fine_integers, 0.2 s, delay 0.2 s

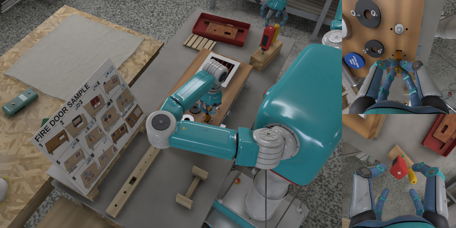R 351 -409 273, -1 1 -100, -6 -100 -1, 74, tips 0 -44 123, 44 0 123, 0 44 123, -43 0 123. L 328 121 178, 0 1 -100, -60 -80 -1, 10, tips 0 11 123, 12 0 122, 0 -13 123, -11 0 123. Base. Camera -47 843 1229, 37 -47 -80, -79 -61 -1
35055,-40860,27254,-31302,893,99,7370,0,-4351,12337,4358,0,12295,0,4359,12312,-4316,0,12332,32804,12113,17752,-29723,9837,11,980,0,1060,12316,1215,0,12245,0,-1260,12321,-1130,0,12275,0,0,0

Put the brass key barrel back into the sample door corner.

35043,-40868,27260,-31302,894,96,7412,0,-4349,12342,4394,0,12298,0,4394,12314,-4352,0,12335,32754,12072,16245,-29721,9845,-6,0,0,-709,11245,-1044,0,10746,0,1249,10671,1157,0,10755,5,2,-2
